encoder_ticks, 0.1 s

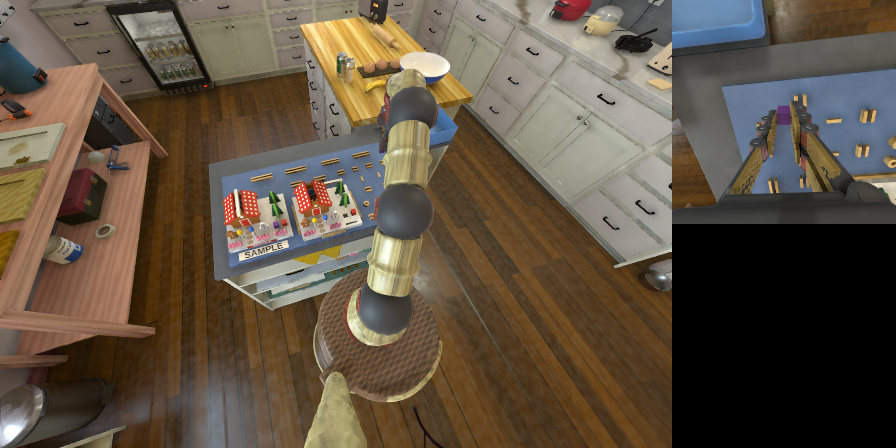R joints 46 42 20 54 0 63 -113, 560 -554 98, 1 0 -100, -92 40 -1, 18. Torso joints 221. Base. Camera 32 141 837, 39 -30 -87, -62 -79 0
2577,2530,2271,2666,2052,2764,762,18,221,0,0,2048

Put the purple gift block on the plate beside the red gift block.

2570,2440,2298,2746,2065,2749,758,0,221,0,0,2048
